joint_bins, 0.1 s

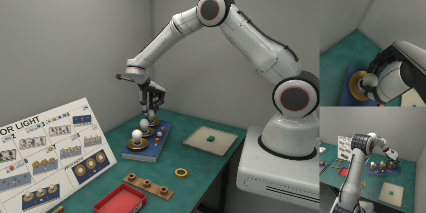R joints 10 43 86 -64 67 95, 675 -239 106, 0 0 -100, -8 -100 0, 35, tips 22 37 177, 34 92 178, 8 93 177, -14 58 81, -31 59 73. Torso joints 576. Base. Camera 151 775 594, 39 -84 -37, -91 -41 -1

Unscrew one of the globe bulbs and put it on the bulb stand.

133 119 143 125 96 115 37 128 128 128 128 128 128 128 128 128 128 128 128 128 128 128 128 128 128 128
